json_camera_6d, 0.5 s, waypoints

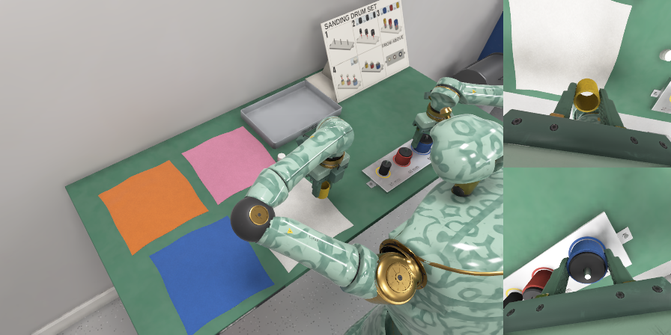R 580 -86 1282, 0 66 75, 96 -20 17, 56. L 195 58 1050, 0 65 76, 81 -44 38, 36. Base. Camera 958, 0 -65 -76
{"right": {"position": [0.580, -0.086, 1.282], "rotation": [-0.265, -0.728, 0.632, 0.964, -0.198, 0.175], "gripper": 0.056}, "left": {"position": [0.195, 0.058, 1.050], "rotation": [-0.580, -0.616, 0.533, 0.814, -0.441, 0.377], "gripper": 0.036}, "base": [0.000, 0.000, 0.000]}

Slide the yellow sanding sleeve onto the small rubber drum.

{"right": {"position": [0.580, -0.082, 1.286], "rotation": [-0.265, -0.729, 0.631, 0.964, -0.198, 0.176], "gripper": 0.072}, "left": {"position": [0.195, 0.058, 1.050], "rotation": [-0.580, -0.616, 0.533, 0.814, -0.441, 0.377], "gripper": 0.032}, "base": [0.000, 0.000, 0.000]}
